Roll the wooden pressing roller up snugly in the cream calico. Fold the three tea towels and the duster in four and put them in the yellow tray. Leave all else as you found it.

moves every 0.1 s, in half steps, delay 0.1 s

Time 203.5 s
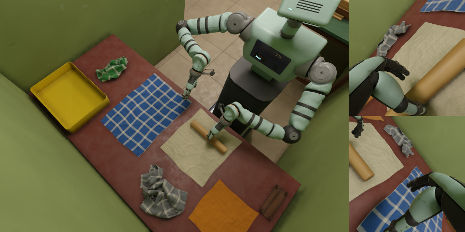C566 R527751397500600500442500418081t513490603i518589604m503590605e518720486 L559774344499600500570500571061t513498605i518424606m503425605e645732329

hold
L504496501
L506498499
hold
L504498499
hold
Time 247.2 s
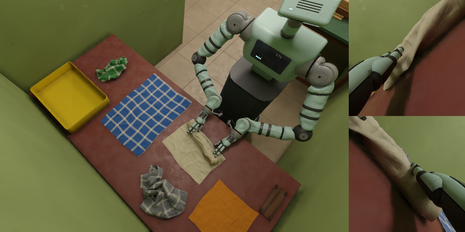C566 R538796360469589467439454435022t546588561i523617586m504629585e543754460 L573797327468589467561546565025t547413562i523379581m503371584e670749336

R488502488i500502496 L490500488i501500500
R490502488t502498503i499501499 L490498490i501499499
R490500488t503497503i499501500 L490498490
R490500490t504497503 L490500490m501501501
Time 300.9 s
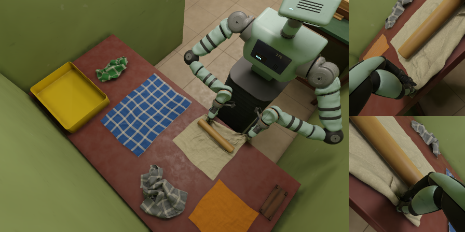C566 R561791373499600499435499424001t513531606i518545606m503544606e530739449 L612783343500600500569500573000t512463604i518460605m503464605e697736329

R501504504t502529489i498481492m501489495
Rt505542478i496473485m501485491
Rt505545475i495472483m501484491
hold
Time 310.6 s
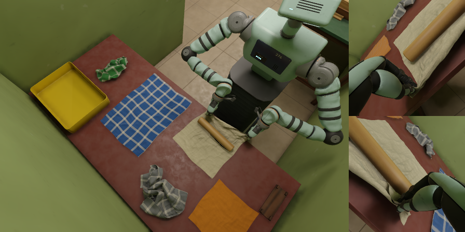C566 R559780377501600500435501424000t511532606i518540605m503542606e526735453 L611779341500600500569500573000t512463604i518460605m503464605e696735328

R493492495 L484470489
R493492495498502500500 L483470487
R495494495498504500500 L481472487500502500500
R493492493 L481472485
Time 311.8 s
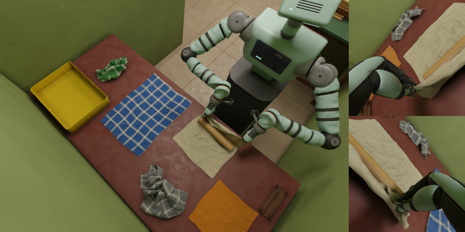C566 R554777372500600500431500428000t511532606i518540605m503542606e525733449 L598764330501600500571499570000t512463604i518460605m503464605e685727321

R491496493500502500500 L478486479500502500500
R490496492500502500500 L478490477
R488496490500502500500 L476494478
R486496490500502500500 L476496478
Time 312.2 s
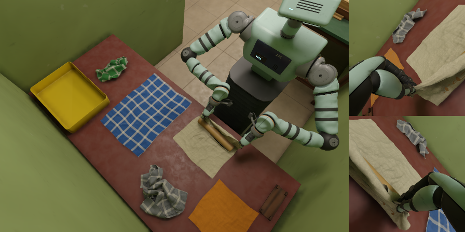C566 R551776369500600500429500429000t511532606i518540605m503542606e525732448 L592762324501600501572499569000t512463604i518460605m503464605e680725319

R486496488502502500500 L476498478502500500500
R486498488502502498500 L476498480
R485498486502502498500 L476498478502502498500
R483498487502502498500 L476500478502502498500
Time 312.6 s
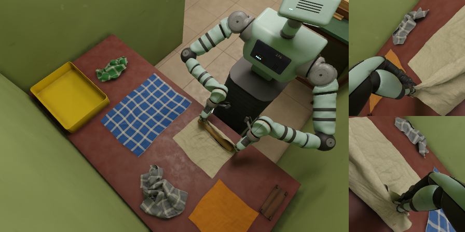C566 R548776367501600501428502430000t511532606i518540605m503542606e525731447 L587763319502600502572498569000t512463604i518460605m503463605e677725319

R483498487502502498500 L476500478502500498500
R483498487502502498500e496486487 L474500480504500497500
R483496485503502495500e496486487 L476500480503502495500
R483496485503502495500 L476500478
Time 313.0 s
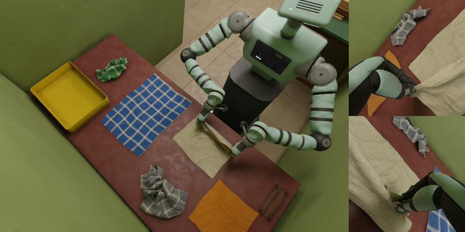C566 R544777363503600503427505431000t511532606i518540605m503542606e525729445 L581763314504600505573494568000t512462604i518460605m503463605e671724318

R483498485503502495500 L476502478502500498500
R483498485504500497500 L476502480504500497500
R481498485502500498500 L476504480504500497500
R481500485503500495500 L476506480501500496500
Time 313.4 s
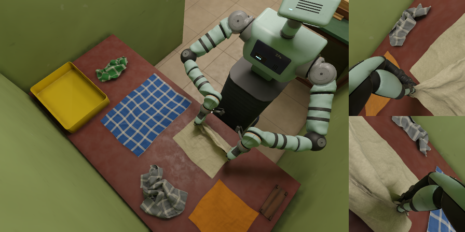C566 R541777359506600506427509432000t511532606i518540605m503542606e525728442 L576765309507600507573490568000t512462604i518460605m503463605e665724318

R481500485503500495500 L477508482503500495500
R481500485503500495500 L477510482
R483500485505500495500 L477512482502500498500
R483500485505500495500 L478516481503500495500
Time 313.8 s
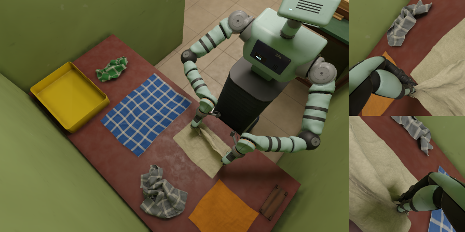C566 R536778355511599510428515433000t511533606i518540605m503542606e525726438 L570768304510599510573486567000t512462604i518460605m503463605e657723320

R481502485503500495500 L481516483
R483502487503500495500 L481518485502500498500
R486504488503500495500 L481520485502500498500
R488506490503500495500 L483520487502500498500
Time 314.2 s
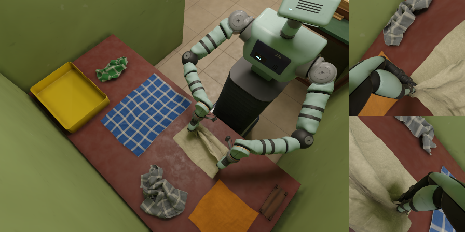C566 R533779352514598513428519433000t511533606i518540605m503543606e526725436 L565772300513598512572483567000t512462604i518460605m503463605e652724321

R488506492504500497500 L486522488502498498500
R490508492504500497500 L486524488502498498500
R491512493504500497500 L486524488
R491514493502500498500 L488526490
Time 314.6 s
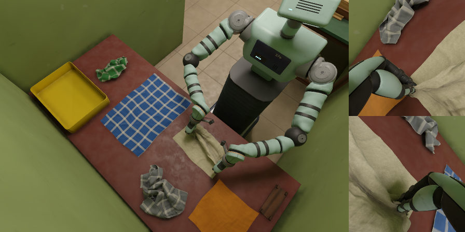C566 R530781349517597516429524434000t511533606i518540605m503543606e528725433 L562778297515598514571480567000t512462604i518460605m503463605e645724324

R493516495502500498500 L490526492502500500500
R495516497502500498500 L492526491
R495516497502500498500 L493526493500500498500
R498512498502500498500 L495520497
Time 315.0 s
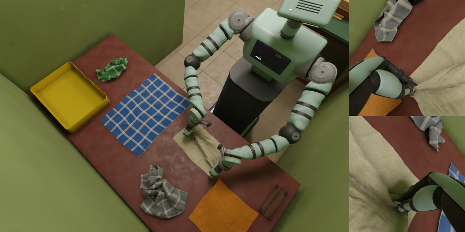C566 R528786348519597518430526434000t511533606i518540605m503543606e530726430 L560785294515598515571479567000t512462604i518460605m503463605e640725327

R500508500 L498512500
L500506502
hold
R500496502 L502496502
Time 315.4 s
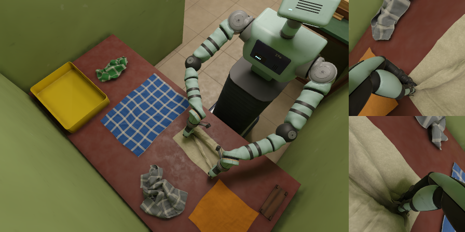C566 R528788348520596519430527434000t511533606i518540605m503543606e531727429 L559788294516598514571479567000t512462604i518460605m503463605e637725329

hold
hold
hold
hold
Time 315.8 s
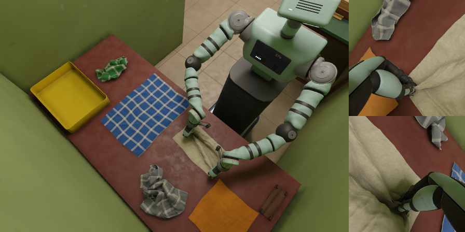C566 R527788348520596519430527434000t511533606i518540605m503543606e531727429 L559788293516598514571479567000t512462604i518460605m503463605e637725329

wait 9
Rt507543477i495477486 Lt506469480i496523486m502510493
Rt505529487i497487493m501494495 Lt504480489i498513493m501502497
Rt503504497i500508501m500508499 Lt502502499i500494500m500485502
Rt502487499i500518501m500516499 Lt501518501i500482501m500476503
Rt502484499i499520501m499514500 Lt501522502i499482500m500478501
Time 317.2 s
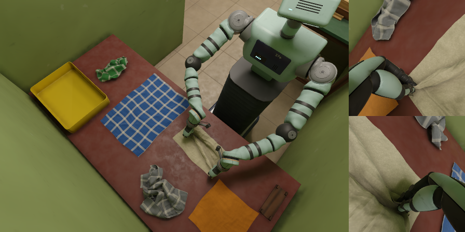C566 R528788348520596519430527434000t511533606i519542605m504545605e531727429 L559788293516598514571479567000t511462603i519457606m504461604e637725329

Rt501483499i498515499m500511500 Lt500520501i499485499m500485499
Rt500493499i499506499m500504500 Lt500508500i499494500m500496499
Rt500498500 Lt500501500i500499500
Ri500499500 Lm500501500
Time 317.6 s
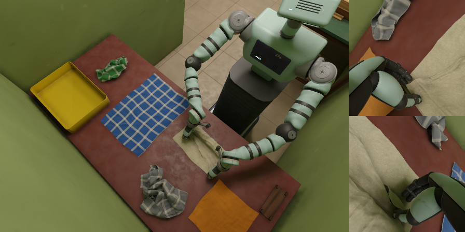C566 R528788348520596519430527434029t513519604i517561605m504560605e531727429 L559788293516598514571479567031t513483604i518439605m503439605e637725329

Li500501500
Lt500499500
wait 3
R500494502 L502494502
R498484500498500502500 L502484502498500502500
R496470499495502505500 L502472502497502505500
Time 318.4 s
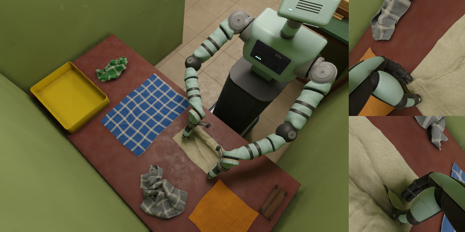C566 R527786347519596518430526434029t513518605i518560605m504560605e530726429 L559787293515598514571479567029t513481605i518440605m503440605e637725329

R492460501492502510500 L502462502493502507500
R495456505488500514500 L505458503492500512500
R498458511486500515500e479488522 L508460509490500514500e535496480
R501464516485500517500 L511464514488500514500
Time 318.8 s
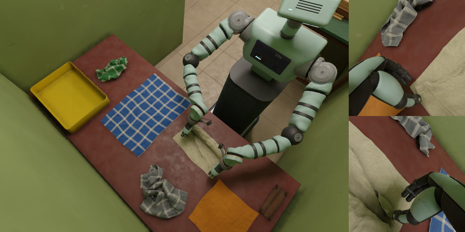C566 R526779347512599511427516433029t513518605i518560605m504560605e528724432 L559780293509599509573488567029t513481605i518440605m503440605e642725326

R505468519485500517500 L516466524488500514500
R510472525486500515500 L522470531488500514500
R515476528486500515500 L524474534486500515500
R518482531487500517500 L527478538488500512500
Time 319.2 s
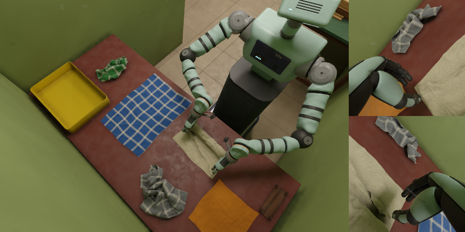C566 R526773352499600499426499432029t513518605i518560605m504560605e524724439 L562773298498600499573503568029t513481605i518440605m503440605e653726322

R518484531486500515500 L528482542488500512500
R520488533488500512500 L530486542488500512500
R522490535488500514500 L530490542490500512500
R522492533490500514500 L528492542490500512500
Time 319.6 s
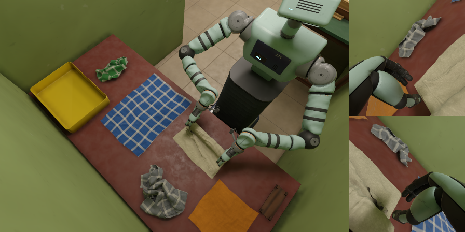C566 R530770358488599489427484433029t513518605i518560605m504560605e522727447 L568770307488599489572517567029t513481605i518440605m503440605e664731322

R517496527492500510500e500508520 L525492536492500512500
R512498522493500507500e498504514 L519494525493500507500
R508498511 L509498515
hold
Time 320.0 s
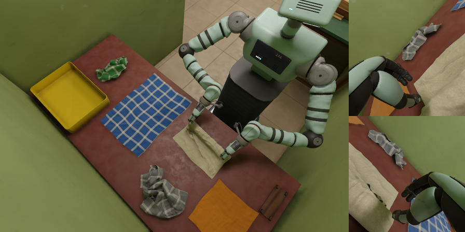C566 R533769363481597483429474434029t513518605i518560605m504560605e522729452 L572769313481597483571526566029t513481605i518440605m503440605e671735325

hold
hold
Li500499500
Lt515492500i501488500m500495502
Lt535477493i502468496m500480503
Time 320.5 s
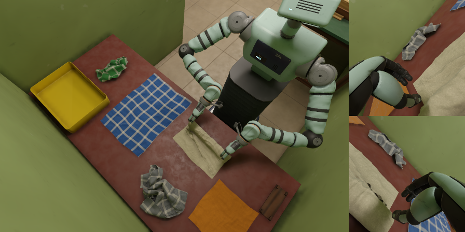C566 R533769363481597483429475434029t513518605i518560605m504560605e522729452 L572769313481597483571525566029t513481605i518439605m503440605e671735325

Lt542461480i504453486m500451495
Lt529450466i504456479m500441481
Lt503451464i502474484m500460483
Li501488491m500478484
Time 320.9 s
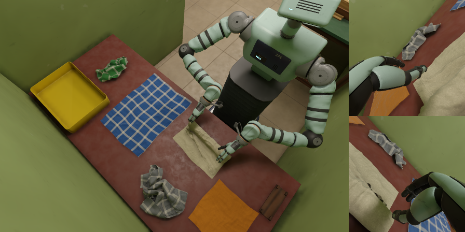C566 R533769363481597483429475434029t513518605i518560605m504560605e522729452 L572769313481597483571525566038t560438581i522390591m503386598e671735325

Lt488483487i501493493m500491492
Lt492495497m500494494
Rt500501500i500501500 Lt496498500i500496495
Rt515508500i501510501m500505502 Li500498497
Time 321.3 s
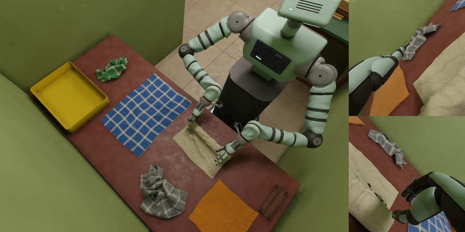C566 R533769363481597483429475434029t513518605i518560605m504560605e522729452 L572769313481597483571525566024t549414563i522382584m503373587e671735325

Rt535523493i502529498m500524503
Rt542539479i504548486m500550495 Lt499499499
Rt529550466i504546479m500559481
Rt503549463i502528483m500539483
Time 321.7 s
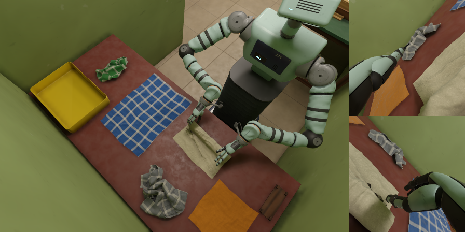C566 R533769363481597483429475434036t546537599i519588603m503584609e522729452 L572769313481597483571525566024t547413563i522382584m503371585e671735325

Rt490533475i501513489m500521484
Rt489517486i501507493m500508492
Rt495505496i501505495m500506494
Rt496503499 L500496502498500502500
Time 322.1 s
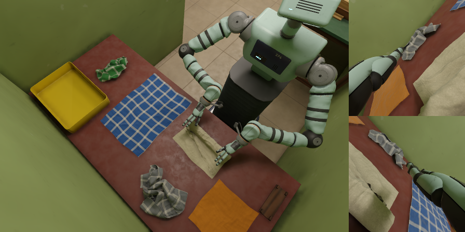C566 R533769363481597483429475434024t551585563i522617585m503626588e522729452 L572769313481597483571525566023t546413562i522382584m503371585e671735325

R501502496496500503500 L498500502496500503500
R500506490495500505500 L494506503495500505500
R501512482493500507500 L490514504493500507500
R499518474492500510500 L487520504492500510500
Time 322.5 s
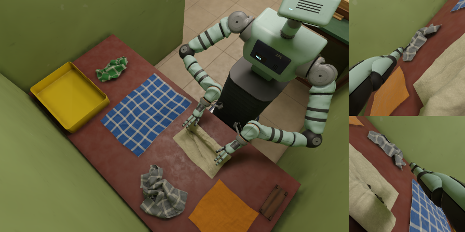C566 R533770362480596481429472435025t547587562i523620582m503629585e523730452 L571770313479596481570528565023t546413562i522382584m503371585e671736325

R499522472492500512500t501500500 L485522507492502510500
R500524476490500510500 L487522504492502510500
R500524478489500508500 L489524504492500510500e494514513
R500526480491500508500 L489528506492500510500e493516516
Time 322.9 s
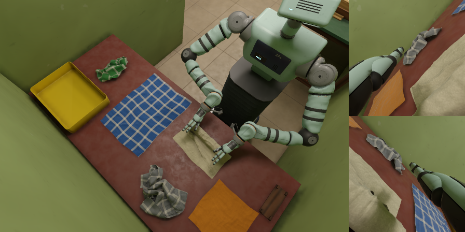C566 R533777355472592474432462437025t548587562i523620582m503629585e527734447 L567776314472592474568538562023t546413562i522382584m503371585e670741329

R501528482493500507500t499500501 L491530506493500507500e493518516
R501532484495500507500 L492530503495500507500e493516516
R500532488495500505500 L494532501495500505500e493514516
R501532492496500503500 L496534503496500503500e493514516
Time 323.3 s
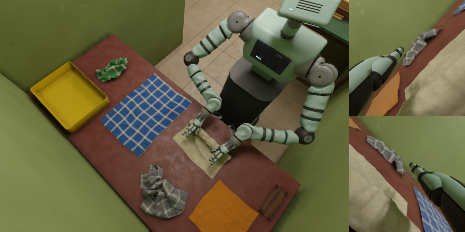C566 R532784350467589470434455439025t547587563i523620582m503629585e531737443 L565783314467589470566545560023t546413562i522382584m503371585e669745333

R502534498498500502500t501500500 L498534502498500502500e492514514
R500532500 L498532502498500502500e492510512
R500524500 L500524502
R502516502 L502514502
